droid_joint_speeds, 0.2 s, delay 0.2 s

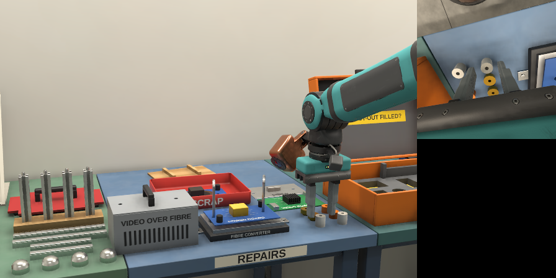R joints 7 -12 125 0 67 3, 503 -53 37, 0 0 -100, 17 99 0, 40. Camera -357 670 454, 87 -45 -23, -46 -89 0

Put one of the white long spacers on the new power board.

[-0.01, 0.00, 0.00, 0.00, 0.00, 0.01, 0.63]
